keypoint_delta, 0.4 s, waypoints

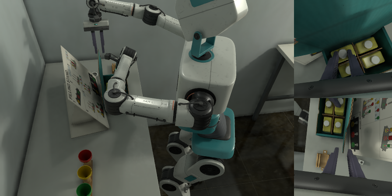R -259 827 1180, 4 97 -24, -99 0 -13, 26. L -189 937 979, -40 91 4, 9 0 100, 27. Base. Camera 1041, 0 71 70, 100 0 0

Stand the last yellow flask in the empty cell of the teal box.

R500500500 L501535500499499494500499506 B500500500
